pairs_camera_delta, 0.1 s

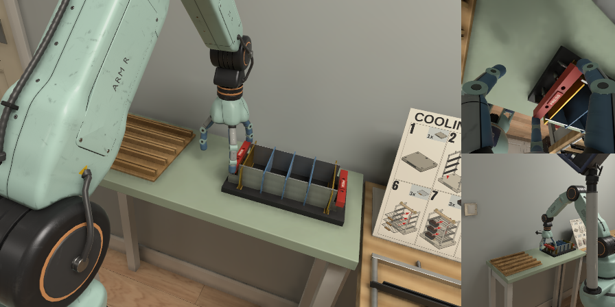R -6 -9 859, -3 84 54, 94 20 -26, 132, tips 0 -67 149, 69 34 147, -70 35 147. Base. Camera 528, 8 -82 -57

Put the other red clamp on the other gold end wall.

position x=+0 y=+3 z=+2 grip=-14 thumb thumb_x=+0 thumb_y=-1 thumb_z=+0 index index_x=-15 index_y=-3 index_z=+3 middle middle_x=+15 middle_y=-3 middle_z=+3
